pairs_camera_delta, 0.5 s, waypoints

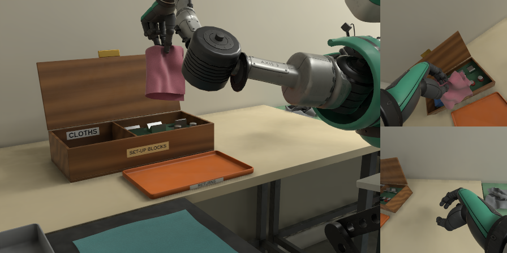R 409 -160 1467, -61 77 -18, -53 -22 82, 30, tips 15 25 124, 24 69 125, 6 70 125, -10 40 66, -21 40 60. L -69 -213 1162, 5 95 29, 52 23 -82, 0, tips 17 -42 123, 23 -57 124, 6 -56 124, -10 -43 56, -22 -42 51. Base. Camera 434, -1 -96 -27

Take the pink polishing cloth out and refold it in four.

R: position x=-35 y=-17 z=-23 rotation rx=-10.8 ry=-4.6 rz=+16.7 grip=+1 thumb thumb_x=+0 thumb_y=+0 thumb_z=+0 index index_x=+0 index_y=+0 index_z=+0 middle middle_x=+0 middle_y=+0 middle_z=+0 ring ring_x=+0 ring_y=+0 ring_z=-1 little little_x=+0 little_y=+0 little_z=+0 | L: position x=+161 y=-47 z=+98 rotation rx=+2.3 ry=+1.3 rz=-3.8 grip=-1 thumb thumb_x=+0 thumb_y=-13 thumb_z=-6 index index_x=-1 index_y=+8 index_z=-3 middle middle_x=-1 middle_y=+7 middle_z=-4 ring ring_x=+0 ring_y=+0 ring_z=+0 little little_x=+0 little_y=+0 little_z=+0 | base forward=+0 left=+0 turn_left=+0.0
